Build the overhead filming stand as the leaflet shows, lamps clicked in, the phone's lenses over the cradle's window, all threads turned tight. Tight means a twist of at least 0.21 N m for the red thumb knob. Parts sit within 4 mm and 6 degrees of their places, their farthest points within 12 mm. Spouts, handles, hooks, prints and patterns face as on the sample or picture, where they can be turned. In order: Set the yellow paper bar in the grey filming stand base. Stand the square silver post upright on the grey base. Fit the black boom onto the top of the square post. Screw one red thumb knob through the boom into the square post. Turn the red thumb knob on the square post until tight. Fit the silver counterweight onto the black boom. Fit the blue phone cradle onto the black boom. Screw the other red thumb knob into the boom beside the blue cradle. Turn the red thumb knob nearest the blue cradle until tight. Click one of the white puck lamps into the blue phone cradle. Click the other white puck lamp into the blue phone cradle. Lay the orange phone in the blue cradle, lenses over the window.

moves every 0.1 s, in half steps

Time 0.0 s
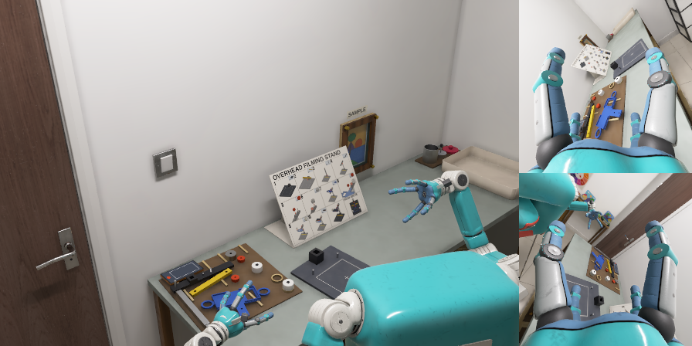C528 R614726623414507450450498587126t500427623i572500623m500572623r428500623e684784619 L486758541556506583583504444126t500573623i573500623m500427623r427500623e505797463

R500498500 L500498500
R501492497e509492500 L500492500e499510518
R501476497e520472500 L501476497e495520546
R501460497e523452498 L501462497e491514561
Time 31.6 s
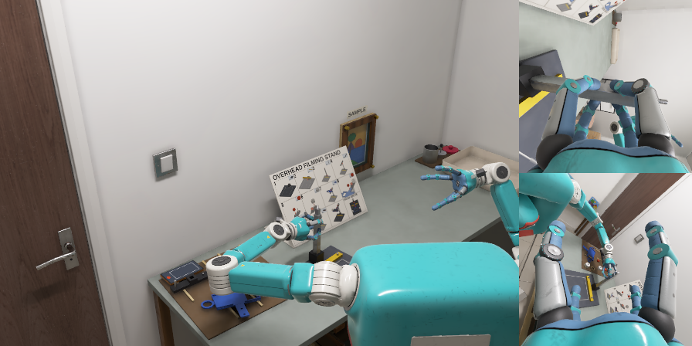C528 R634711617405507471470498595126t500427623i572500623m500572623r428500623e709765595 L544768655573523564465432564024t500518622i519500622m500480622r480500623e468747559

L501516497
L501506497
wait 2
Lt500482491i473500484m499527485r528500484
L501498497t500501500i499500500m500501500r501500500
Lt500501500i501500500m500499500r499500500
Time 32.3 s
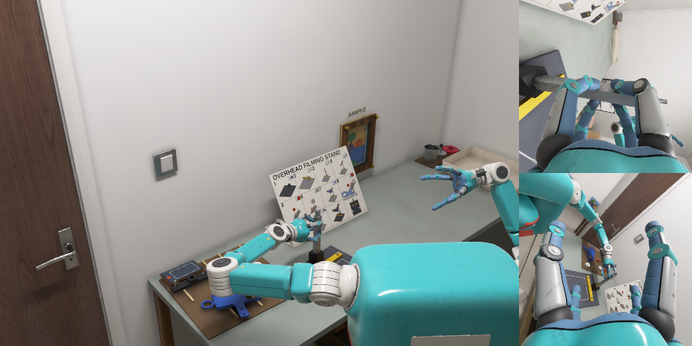C528 R634711617405507471470498595126t500427623i572500623m500572623r428500623e709765595 L544769655573523564465432564027t500520623i520500623m500479623r479500624e468749559

L500496500t500502500i503500500m500497500r498500500
L500494500t500502499i503500499m500497499r497500499
Lt500508500i508500500m500492500r492500500
Lt500519500i519500500m500482500r481500499
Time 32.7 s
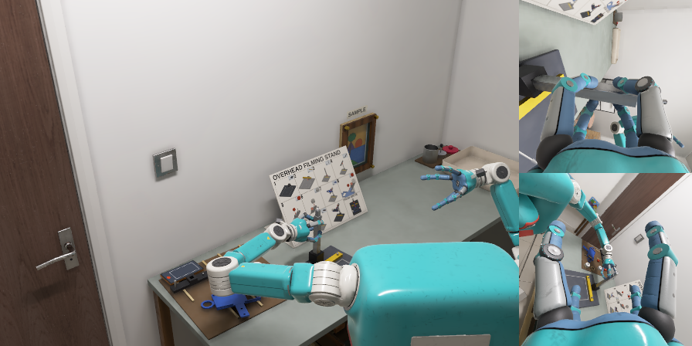C528 R634711617405507471470498595126t500427623i572500623m500572623r428500623e709765595 L544769656573523564465432565038t500525623i525500623m500474623r474500623e468748559

Lt500523500i522500500m500479500r478500499
Lt500515500i515500500m500486500r485500500
L498496495t500506500r493500500
L484490483
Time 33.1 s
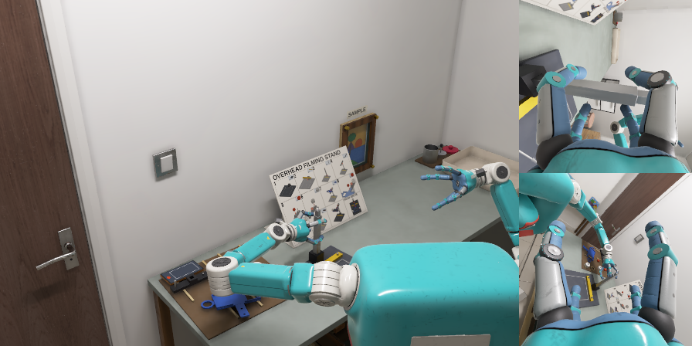C528 R634711617405507471470498595126t500427623i572500623m500572623r428500623e709765595 L544769655573523564465432565073t500543623i543500623m500457623r457500623e468748559

L467486471499500503500
L449486466493500510500
L438488465486500517500
L429494469482500524500
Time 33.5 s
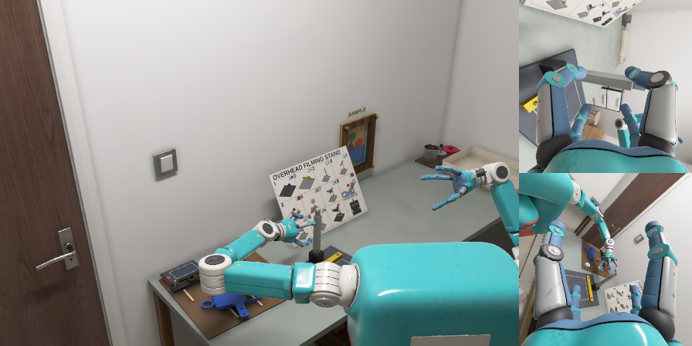C528 R634711617405507471470498595126t500427623i572500623m500572623r428500623e709765595 L532767648570535562471434569073t500543623i543500623m500457623r457500623e464740551

L422500474480500529500
L418504478478502530500
L417506481478502530500
L417508483478500530500
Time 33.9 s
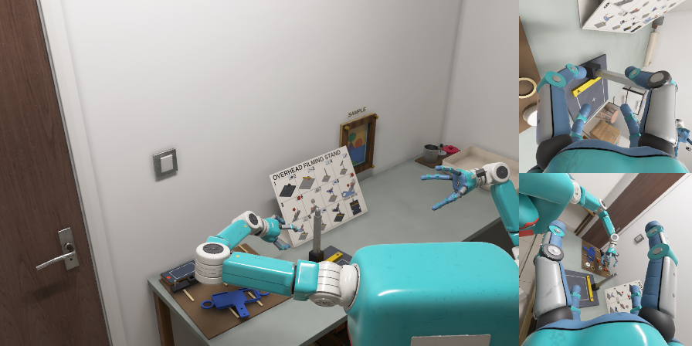C528 R634711617405507471470498595126t500427623i572500623m500572623r428500623e709765595 L514769643560559554486441580073t500543623i543500623m500457623r457500623e462726546

L416510484478500530500
L416510485478502530500
L416512485478502528500
L416512485476500529500
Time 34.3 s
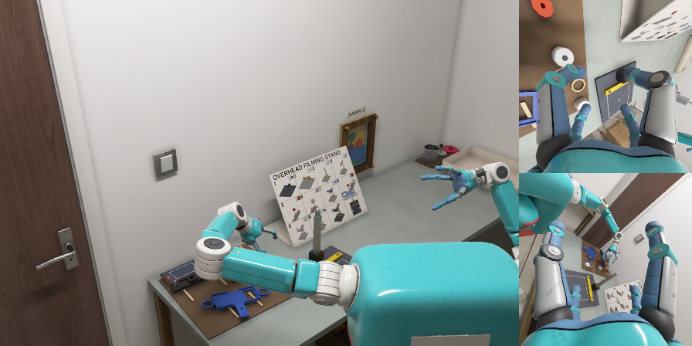C528 R634711617405507471470498595126t500427623i572500623m500572623r428500623e709765595 L495773640546579542498454589073t500543623i543500623m500457623r457500623e463721546

L418512485477502531500
L419512486478502530500
L417514487478502530500
L417514487478502528500
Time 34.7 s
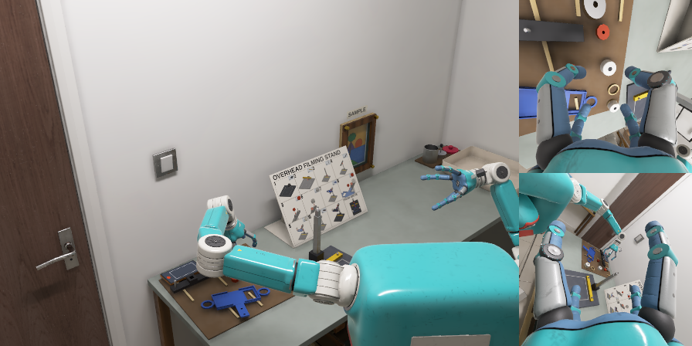C528 R634711617405507471470498596126t500427623i572500623m500572623r428500623e709765595 L476777636527593526508471595073t500543623i543500623m500457623r457500623e463722549

L421516486478502528500
L421516486478502530500
L421516486477502531500
L423518487476502529500
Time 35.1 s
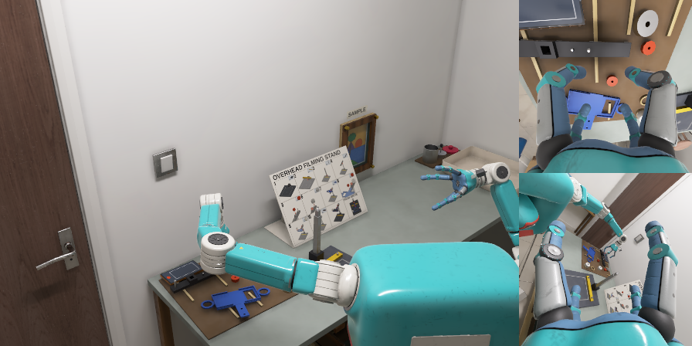C528 R634711617405507471470498596126t500427623i572500623m500572623r428500623e709765595 L458781633506599509514490599073t500543623i543500623m500457623r457500623e465725556

L424520488478502528500
L427522489478502528500
L431524490476502529500
L443528491477502526500
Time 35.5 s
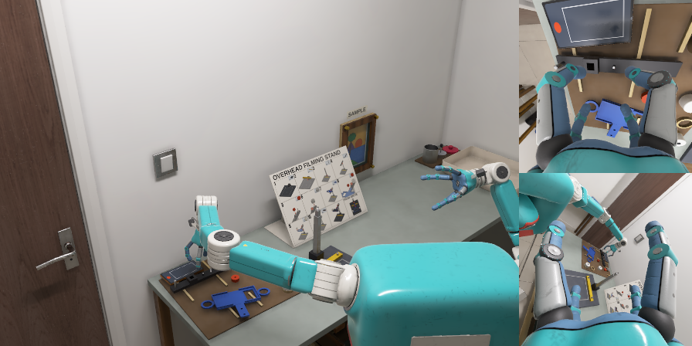C528 R634711617405507471470498596126t500427623i572500623m500572623r428500623e709765595 L441787630486599491515512598073t500543623i543500623m500457623r457500623e469729565

L455530492480502524500
L469528494485502520500
L482522495489502514500
L492510497
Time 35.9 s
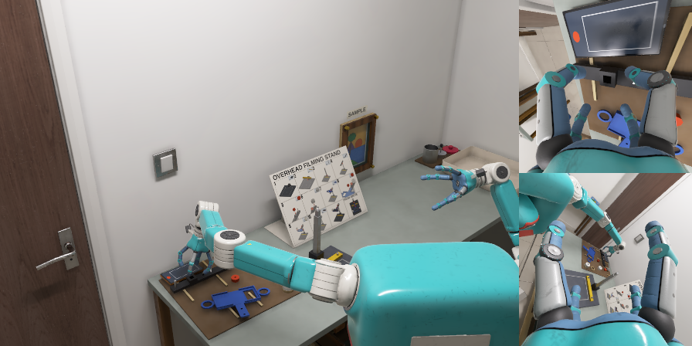C528 R634711617405507471470498596126t500427623i572500623m500572623r428500623e709765595 L435793629473594480514524596073t500543623i543500623m500457623r457500623e472733571

hold
hold
hold
L499516498t500495500i495500500m500505500r505500500
L499532498502498499500
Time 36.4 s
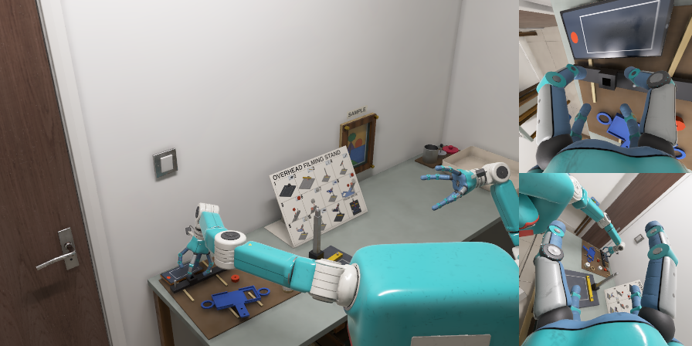C528 R634711617405507471470498595126t500427623i572500623m500572623r428500623e709765595 L435796629473594480514524596069t500541623i541500623m500459623r458500623e473734572

L501540497t500495500m500505500r505500500
L501540497503500501500t500495500i495500500m500505500r505500500
L501530497t500495500i495500500m500505500r505500500
L501518497t500495500m500505500r505500500
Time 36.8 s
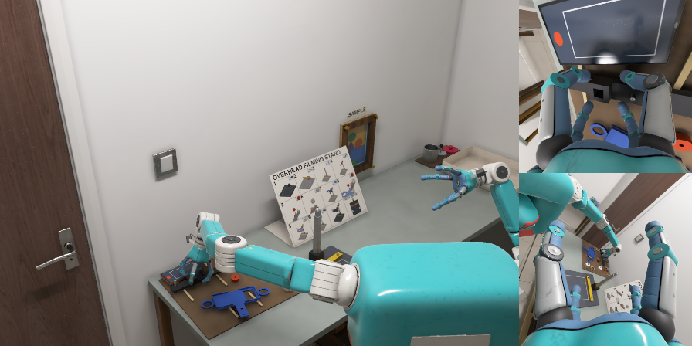C528 R634711617405507471470498595126t500427623i572500623m500572623r428500623e709765595 L435804629473595482513523597057t500535623i536500623m500464623r464500623e473738572

L500508500t500495500i495500500m500505500r505500500
L500502500t500495500i495500500m500505500r505500500
Lt500496500m500505500r505500500
Lt500496500i496500500m500505500r505500500
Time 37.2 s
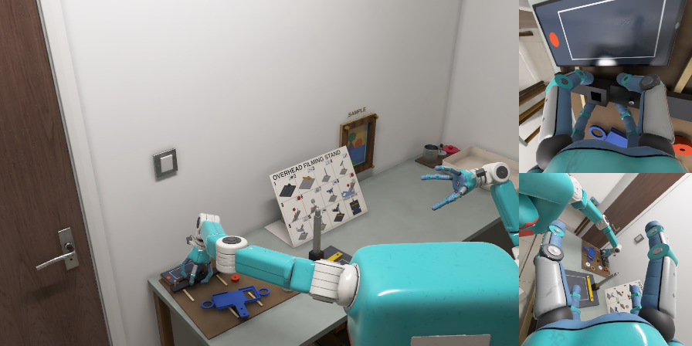C528 R634711617405507471470498595126t500427623i572500623m500572623r428500623e709765595 L435805629473595482513522597046t500530623i530500623m500470623r470500623e474739572

Lt500495500i496500500m500505500r505500500
Lt500501500i496500500m500502500r505500500
Lt500499500i499500500r501500500
L499498498t500485494i480500492m500521491r520500491
Lt500471485i463500478m500538477r537500477
Lt500464476i455500464m500546463r546500463
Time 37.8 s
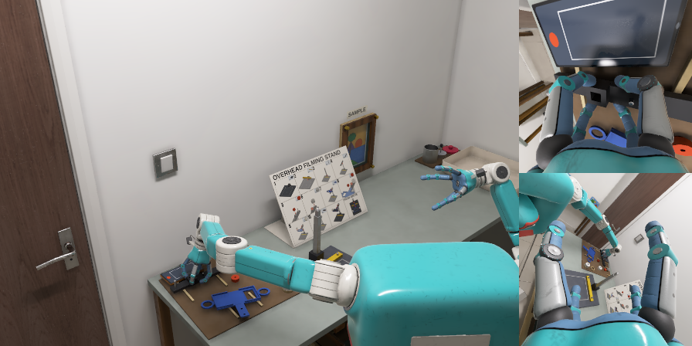C528 R634711617405507471470498595126t500427623i572500623m500572623r428500623e709765595 L435805629473595482513523597039t500526622i526500622m500474622r474500622e474739572

L501492497t500466477i457500466m500544464r544500465
L502474499t500467478m500544465r543500466
L504454498504504498500t500468479
L513446500512512497500i457500466
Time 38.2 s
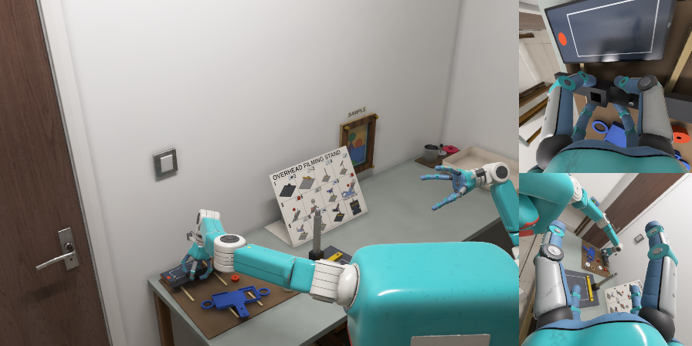C528 R634711617405507471470498595126t500427623i572500623m500572623r428500623e709765595 L436799629473595484516521597038t500525622i526500622m500474622r474500622e472736571

L525444502519522498500
L539444504523526496500
L552444507523528496500
L562444511521532497500
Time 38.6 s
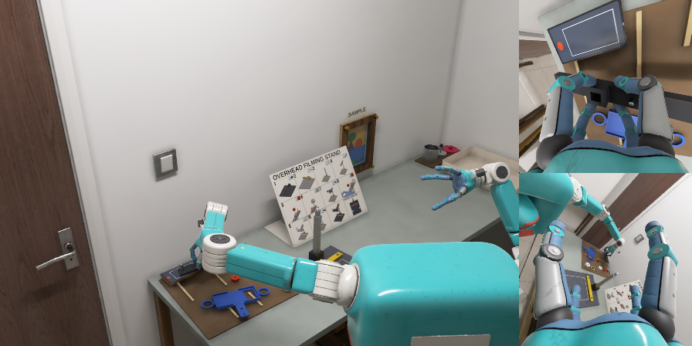C528 R634711617405507470470498595126t500427623i572500623m500572623r428500623e709765595 L445788632473596505536505593038t500525622i526500622m500474622r474500622e466727558

L572442513519534498500
L582440515514534498500
L589438517510532498500
L590438518506532499500
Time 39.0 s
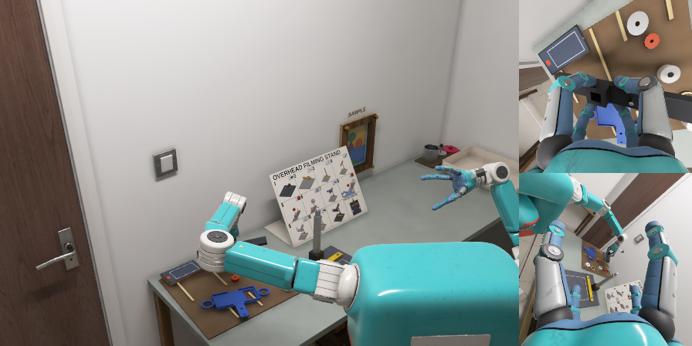C528 R634711617405507470470498595126t500427623i572500623m500572623r428500623e709765595 L464775636477595521558496581038t500525622i526500622m500474622r474500622e465720553

L592440517502532499500
L592444519500532500500
L593444521500530500500
L592444519498530501500
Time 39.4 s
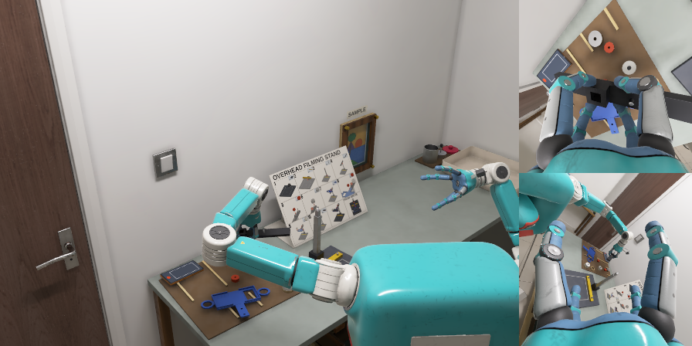C528 R634711617405507471470498595126t500427623i572500623m500572623r428500623e709765595 L484763640482595526576496565038t500525622i526500622m500474622r474500622e466719558

L596446518498530501500
L597448519500530500500e526492552
L595448520501530502500
L595448520499528503500
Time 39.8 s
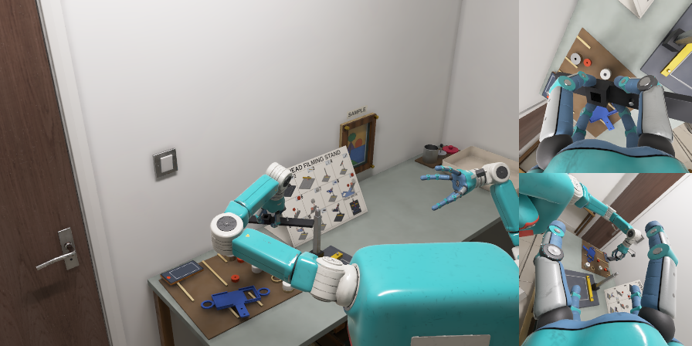C528 R634711617405507471470498595126t500427623i572500623m500572623r428500623e709765596 L505753645486595530589498546038t500525622i526500622m500474622r474500622e472718569

L597452519497528503500
L599454519498528505500
L599456519496528506500
L600460520493528510500
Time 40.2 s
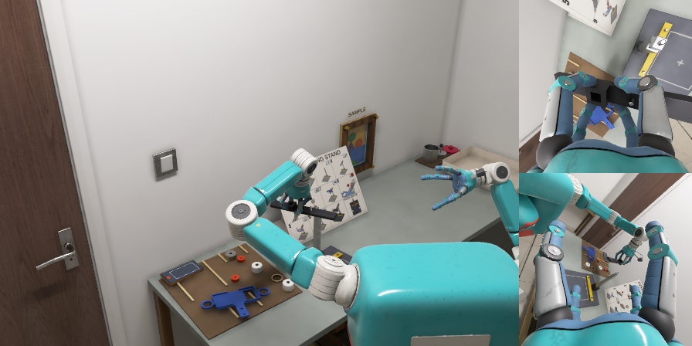C528 R634711617405507471470498596126t500427623i572500623m500572623r428500623e709765596 L527744649488595529597504525038t500525622i526500622m500474622r474500622e483716583

L600466522491528515500e576460560
L592480519493524519500e577448548
L577494513493522519500e569454536
L552508509494518516500e554472526
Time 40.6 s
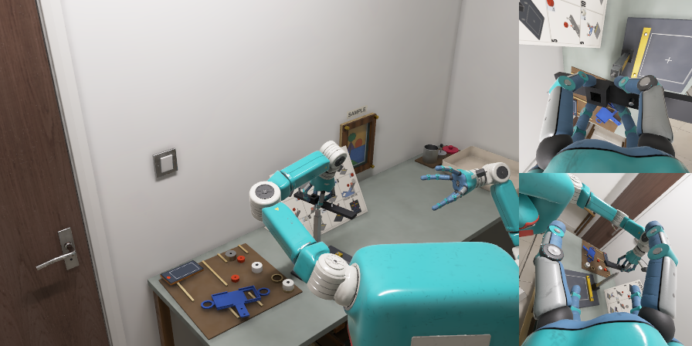C528 R634711617405507471470498596126t500427623i572500623m500572623r428500623e709765595 L546741654480594526598519507038t500525622i526500622m500474622r474500622e499707595

L529510506497512512500e533486515
L513508500e514496507
hold
L500496496500500500500
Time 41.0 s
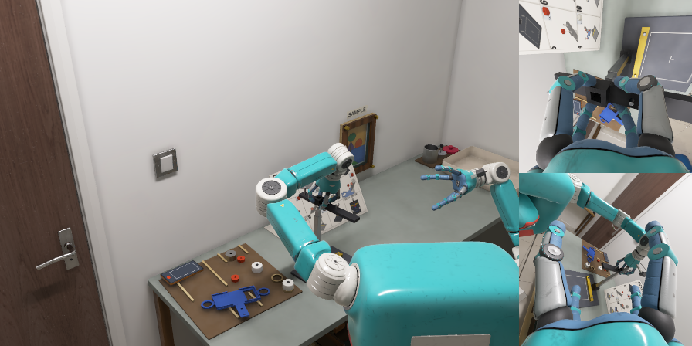C528 R634711617405507471470498595126t500427623i572500623m500572623r428500623e709765595 L548743654477594526597523503038t500525622i526500622m500474622r474500622e504705597

hold
L499498498
L498508496498500501500
L498518495496500500500
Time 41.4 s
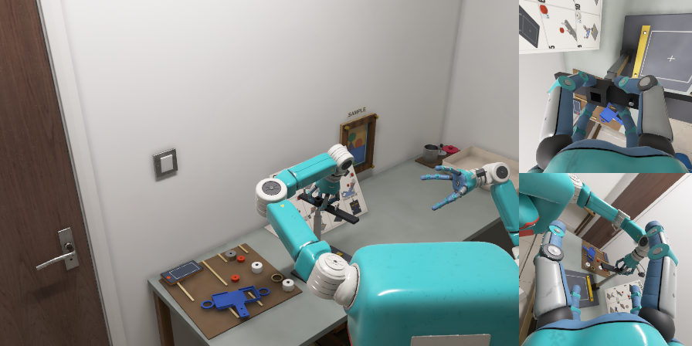C528 R634711617405507471470498595126t500427623i572500623m500572623r428500623e709765595 L548744654476594526597524503038t500525622i526500622m500474622r474500622e504706597

L500520496
L501518497
L501512497
L499508498
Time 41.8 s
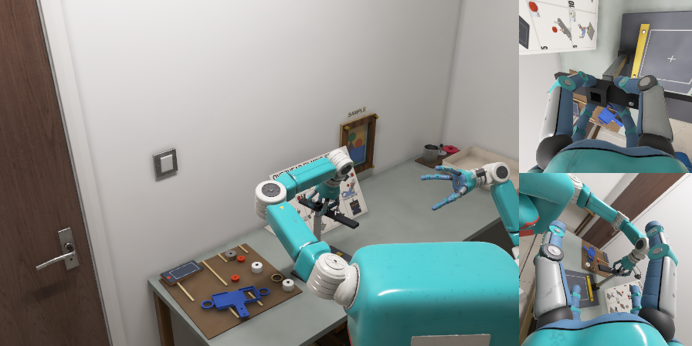C528 R634711617405507471470498595126t500427623i572500623m500572623r428500623e709765595 L548749654477594524597523503038t500525622i526500622m500474622r474500622e503708598

L499510498
L501512497
L500514496
L500514496
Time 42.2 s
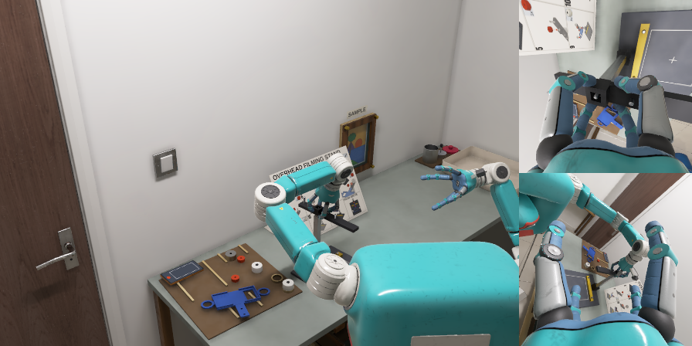C528 R634711617405507471470498595126t500427623i572500623m500572623r428500623e709765595 L548753654477594524597523503038t500525622i526500622m500474622r474500622e503710598

L499512498
L499510498
L501504497
hold
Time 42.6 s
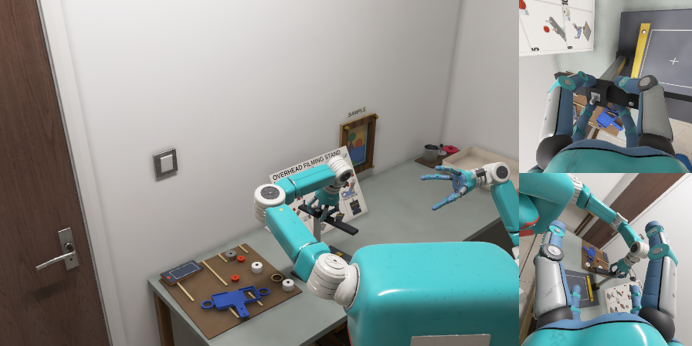C528 R634711617405507471470498595126t500427623i572500623m500572623r428500623e709765595 L548756654477594525597523503038t500525622i526500622m500474622r474500622e502711598

hold
L499498498500500500500t500475486i464500476m500537476r536500478
Lt500491497i486500495m500515495r514500495
L499496498t500501500i501500500m500499500r499500500
Lt500502500i502500500m500498500r498500500
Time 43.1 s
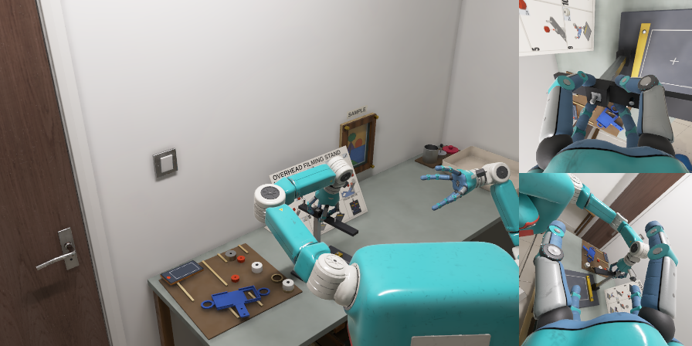C528 R634711617405507471470498595126t500427623i572500623m500572623r428500623e709765595 L548756654477594525597524503042t500528622i528500622m500472623r472500623e502711598

Lt500502500i503500500m500497500r498500500
Lt500503500i503500500m500496500r497500500
Lt500508500i508500500m500491500r492500500
Lt500510500i510500501m500490500r490500500
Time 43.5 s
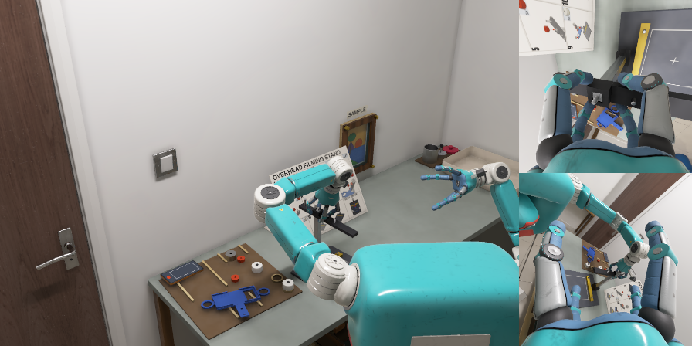C528 R634711617405507471470498595126t500427623i572500623m500572623r428500623e709765595 L548756654477594525597523503054t500534622i533500622m500466623r467500623e502711598

Lt500506500i507500500m500494500r493500500
Li503500500m500498500r497500500
L501494497
L499476498t500499501i499500501
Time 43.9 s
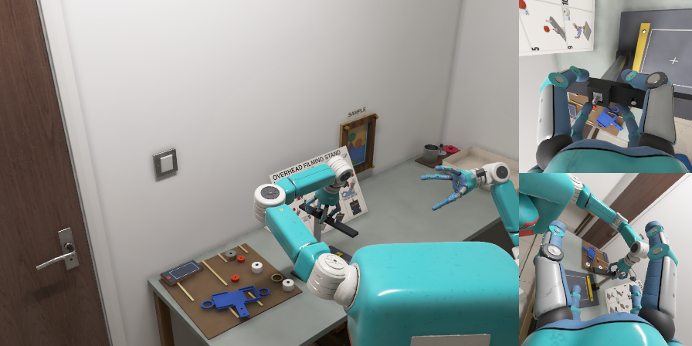C528 R634711617405507471470498595126t500427623i572500623m500572623r428500623e709765595 L548755654477594524597523503062t500538622i538500623m500462623r462500623e502711598

L498458496503498497500
L487454486505492487500
L473462475509486476500
L458470466511482471500
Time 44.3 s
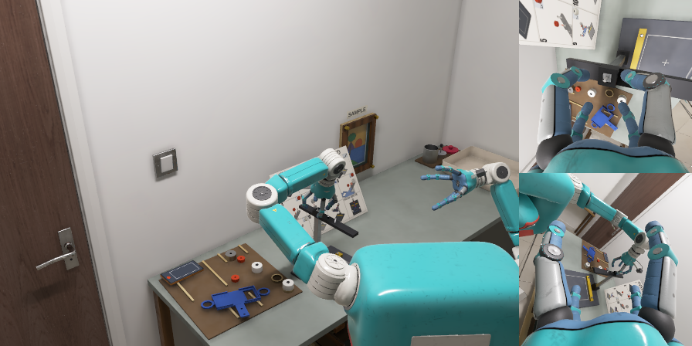C528 R634711617405507471470498595126t500427623i572500623m500572623r428500623e709765595 L544746651487595528599511511061t500537623i537500623m500462623r462500623e497708593

L449482460509480472500
L437498458509474476500
L427514461509470481500
L421530468507466486500
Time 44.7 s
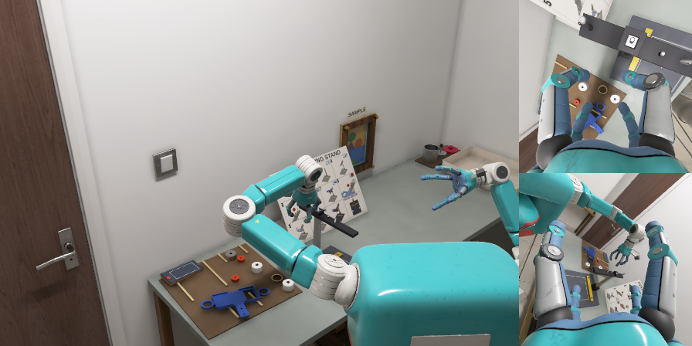C528 R634711617405507471470498595126t500427623i572500623m500572623r428500623e709765595 L530748642496594533595493531061t500537623i537500623m500462623r462500623e480710579

L419542476504464489500
L418552480503464492500
L419556482502464495500
L419556482500464496500
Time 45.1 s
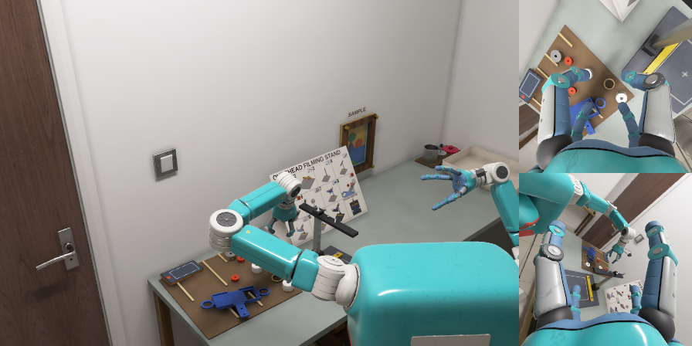C528 R634711617405507471470498595126t500427623i572500623m500572623r428500623e709765595 L512760638493594533582487556061t500537623i537500623m500462623r462500623e471713566

L420558484502464495500
L420560484502464495500
L420562484500464496500
L423562485499462494500
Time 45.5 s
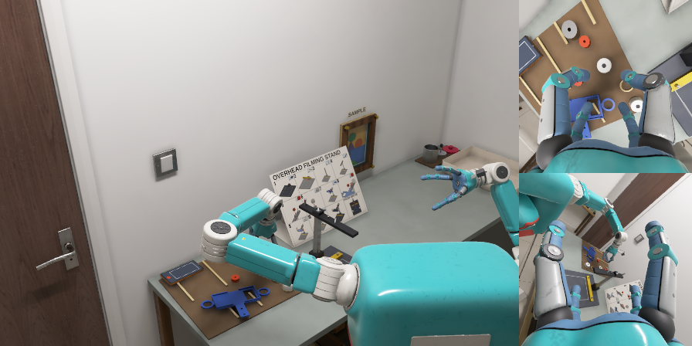C528 R634711617405507471470498595126t500427623i572500623m500572623r428500623e709765595 L494774635488594531562483576061t500537623i537500623m500462623r462500623e467715556

L425562486497464493500
L429560484491466491500e496508491
L436556485486468489500e499512503
L447550489483470488500e501518513
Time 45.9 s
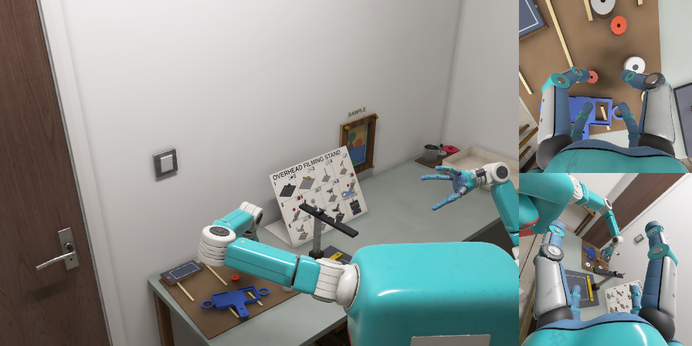C528 R634711617405507471470498596126t500427623i572500623m500572623r428500623e709765595 L479787632489597520539486591061t500537623i537500623m500462623r462500623e465717554

L456550491480474485500
L466544493480478485500
L474538496481480487500
L483528497484486490500
